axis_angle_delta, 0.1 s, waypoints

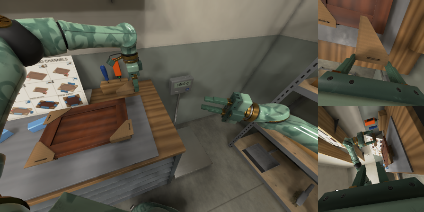R 479 -97 216, 9 100 0, -1 0 -100, 30. L 594 235 182, 1 0 -100, 87 49 1, 84. Base. Head 12 45. Camera 159 17 493, 69 15 -71, 21 -98 0

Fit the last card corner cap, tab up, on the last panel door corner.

right position: 0.0 0.1 0.1; rotation: -0.14 -0.98 0.11 0.2
left position: 2.1 2.7 -0.8; rotation: 0.00 0.01 1.00 48.7; gripper: 7.8
base: 0.0 0.0 0.0
head: -0.9 0.1
